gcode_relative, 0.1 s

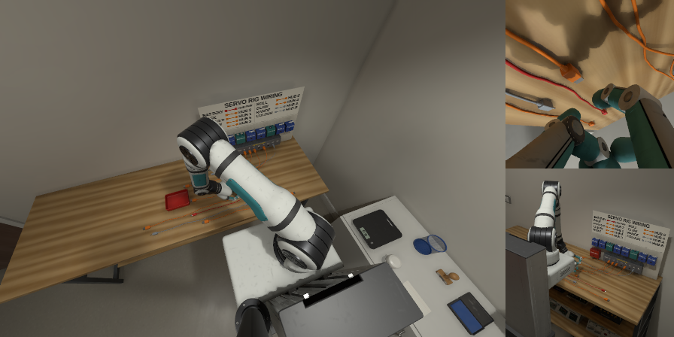R 462 100 64, 7 -65 -75, 8 -75 66, 38, tips 0 28 100, 17 -6 147, 16 22 108, -15 20 107, -17 -6 147. Camera 10 166 949, 53 -19 -83, -33 -95 0

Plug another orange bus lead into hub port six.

G91 G1 X-0.6 Y0.8 Z-6.6 A-0.2 B0.1 C-0.8 S38.0
